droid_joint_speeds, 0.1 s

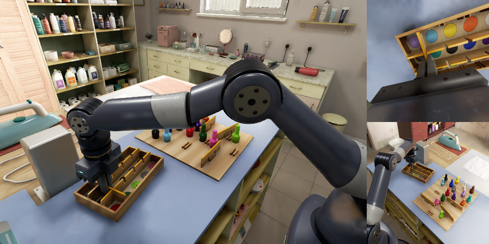R joints -30 63 37 0 80 16, 609 324 47, 0 0 -100, 24 -97 0, 3. Torso joints 530. Base. Camera 205 499 492, 53 -68 -51, -78 -63 2

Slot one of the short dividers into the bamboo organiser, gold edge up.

[0.00, 0.00, 0.00, 0.00, 0.00, 0.00, 0.84, 0.000, 0.000, 0.000, 0.00]
